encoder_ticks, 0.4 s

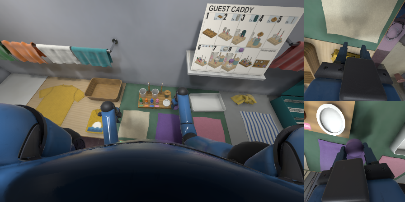R joints -5 9 90 0 -99 -20, 488 -178 91, -1 -1 -100, 42 -91 0, 53. L joints 16 -15 121 0 -106 -106, 328 284 126, 0 0 -100, -100 0 0, 41. Torso joints 794. Base. Camera 95 4 901, 47 3 -88, 7 -100 0
1985,2147,3068,2044,925,1824,53,2226,1878,3424,2050,840,846,41,794,0,0,2048

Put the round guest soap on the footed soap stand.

1912,2230,2962,2047,950,1897,48,2227,1877,3424,2051,840,846,41,794,0,0,2048
